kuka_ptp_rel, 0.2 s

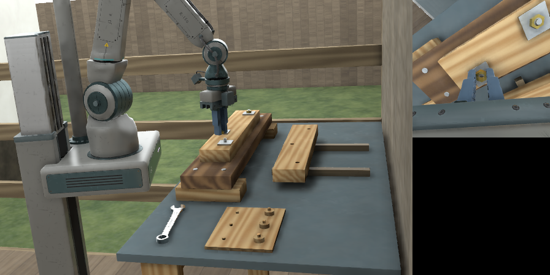R joints 20 8 16 137 -4 37 -141, 380 -29 154, -1 0 -100, 65 76 0, 16. Torso joints 495. Base. Camera 403 -1550 553, -4 96 -27, 100 2 -8

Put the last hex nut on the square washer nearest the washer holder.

PTP_REL {A1 0.22, A2 0.79, A3 -0.26, A4 -0.73, A5 -0.30, A6 -0.02, A7 -0.26}
GRIP(0.0)
